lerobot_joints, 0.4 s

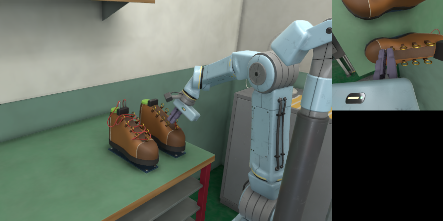R joints -87 5 -106 115 22 63 29, 469 -23 156, 41 32 -86, 90 2 43, 5. Torso joints 340. Base. Camera -193 708 563, 64 -68 -36, -71 -70 5
{"j1.pos": -87.2, "j2.pos": 4.9, "j3.pos": -105.8, "j4.pos": 115.4, "j5.pos": 21.5, "j6.pos": 63.1, "j7.pos": 29.4, "grip.pos": 6, "t1.pos": 340.1, "forward.pos": 0.0, "left.pos": 0.0, "turn_left.pos": 0.0}

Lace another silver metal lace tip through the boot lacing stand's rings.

{"j1.pos": -103.2, "j2.pos": -11.9, "j3.pos": -105.7, "j4.pos": 103.1, "j5.pos": -10.8, "j6.pos": 64.0, "j7.pos": 60.3, "grip.pos": 0, "t1.pos": 340.1, "forward.pos": 0.0, "left.pos": -0.1, "turn_left.pos": 0.0}
